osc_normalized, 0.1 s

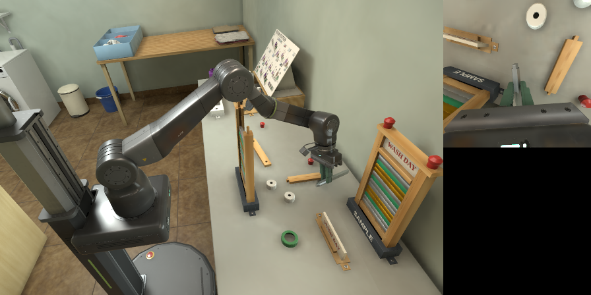R 771 20 81, 8 -25 -97, -29 92 -26, 14. Base. Camera 360 -632 814, 3 79 -62, 99 -11 -9

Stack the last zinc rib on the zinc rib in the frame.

[-0.066, 0.007, 0.152, 0.000, 0.000, 0.000, 0.99, 0.000, 0.000, 0.000]
